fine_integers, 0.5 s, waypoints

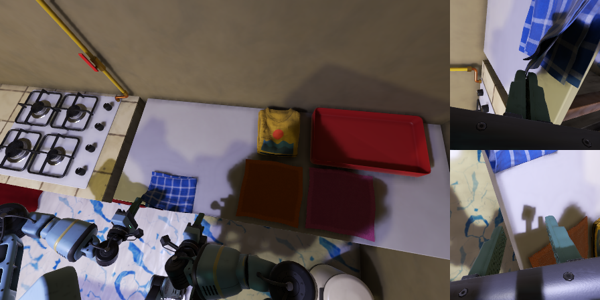R 446 -141 89, 64 1 -77, 77 0 64, 50. L 485 137 75, 89 -1 -46, -46 1 -89, 2. Base. Camera 455 -320 898, 33 16 -93, 16 -98 -11
44612,-14097,8858,18164,18251,6677,4974,48541,13723,7517,-15447,15635,-9479,178,0,0,0

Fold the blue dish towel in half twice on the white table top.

44612,-14090,8871,18165,18250,6679,4974,51451,13483,12464,-15666,15844,-9295,283,4,2,0
